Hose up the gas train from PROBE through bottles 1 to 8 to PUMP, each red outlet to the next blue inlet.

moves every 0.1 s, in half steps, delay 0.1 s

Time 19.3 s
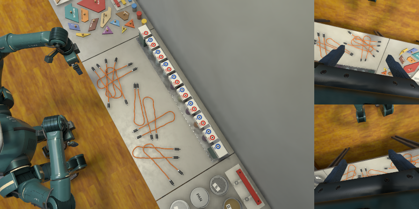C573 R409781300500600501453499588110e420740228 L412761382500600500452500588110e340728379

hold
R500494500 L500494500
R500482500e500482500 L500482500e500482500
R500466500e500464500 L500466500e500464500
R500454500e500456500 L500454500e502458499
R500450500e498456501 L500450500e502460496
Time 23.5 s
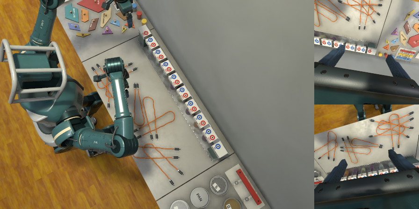C573 R466764354500600501453499588110e477724281 L469746435500600499451501587110e397712434

L504538507479490501500
L503550505474486499500e492532552
L500558504468480498500e484540563
L498564504462476499500e480548568
L497566502456472501500e476558573
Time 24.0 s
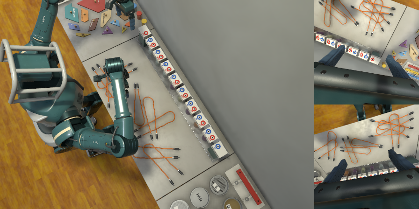C573 R466764354500600501453499588110e477724281 L469760437503596472438524575110e394721448

L493566500453468503500e467566573
L486564499450462507500e459572571
L481556500449458508500e448578569
L478548499447456509500e439582562
L473540502446456511500e432582553
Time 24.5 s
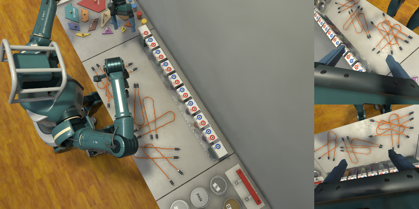C573 R466764354500600501453499588110e477724281 L465777436517573434416546529110e381742467

L469534507447454516500e425580543
L468526512449454517500e421574531
L467520515450456518500e419566521
L465514516453458519500e418560512
L465510519458460519500e423552504
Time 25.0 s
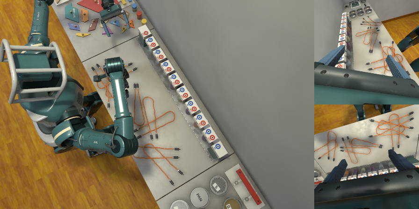C573 R466764354500600501452499588110e477724281 L457784439542540419410531469110e359761475

L466506521464466517500e428538497
L470504520467470515500e435530493
L475504517473474514500e444526492
L478504513478478511500
L483502510484484508500
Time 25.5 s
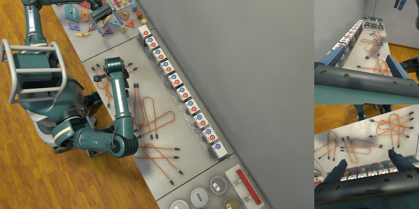C573 R466764354500600501453499588110e477724281 L448785444561523424422504438110e341770473

L488500507490490506500
hold
hold
L500500500500500500500
L500500500
hold
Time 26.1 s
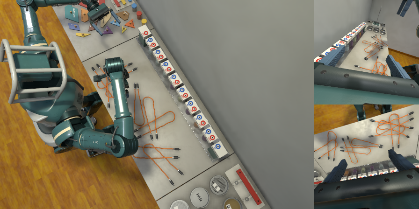C573 R466764354500600501453499588110e477724281 L447785445563522426424500435110e338770472

R502508496500504500460 L500502500500500500460
R509522488500512500460 L498504501500500500460
R521542476501520502460 L499506503499502498460
R530562465504526502460 L498510504499502498460
R539580453504530502460e508548439 L498514504500502500460
